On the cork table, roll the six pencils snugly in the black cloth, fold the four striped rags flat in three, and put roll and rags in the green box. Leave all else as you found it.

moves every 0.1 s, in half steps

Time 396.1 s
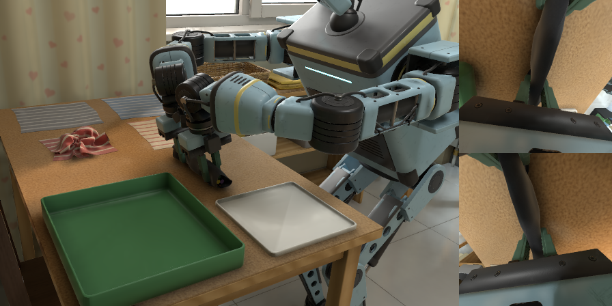C524 R481627517518598510416521449022e474569589 L496626492517598510584480551022e554573449

R493504497494500508500 L491504496493502510500
R493506497495500511500 L493504497493502510500
R493506495493500512500 L495504496493500510500
R495504496493500510500 L495504496493500510500
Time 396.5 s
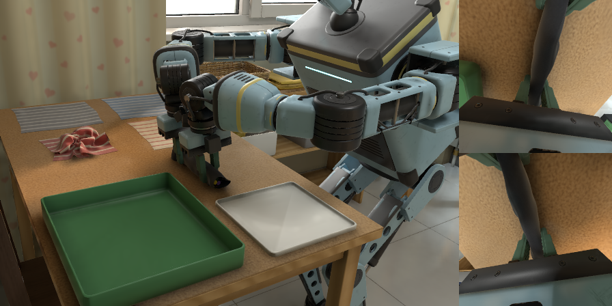C524 R479628516511599505415512448022e474569591 L495627491510599505585489551022e555572448

R496502498497500507500 L496502498497500507500
hold
hold
hold
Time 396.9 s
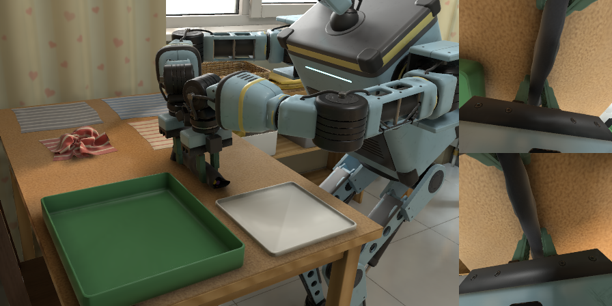C524 R479628516507600504415508448022e474568592 L494627491507600504585492552022e555572447

hold
hold
hold
hold
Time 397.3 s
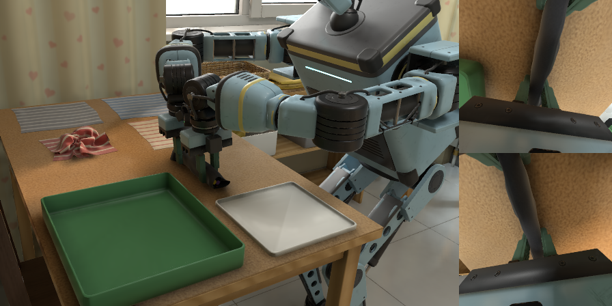C524 R479628516508600504415508448022e474568592 L494627491507600504585492552022e555572447

hold
hold
hold
hold
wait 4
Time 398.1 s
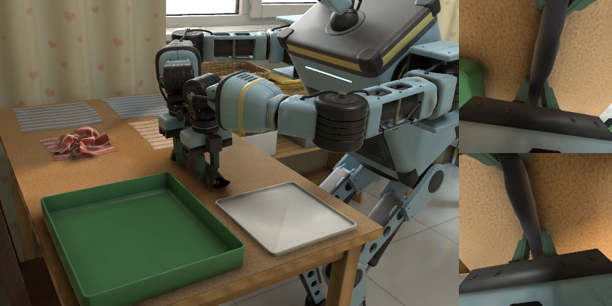C524 R479628516508600504415508448022e474568592 L494627491507600504585492552022e555572447

hold
R500500500497500503500 L500502500497500503490
R500500500495500507510 L500502500495500507510
R500500500497502507504 L500500500497500507504
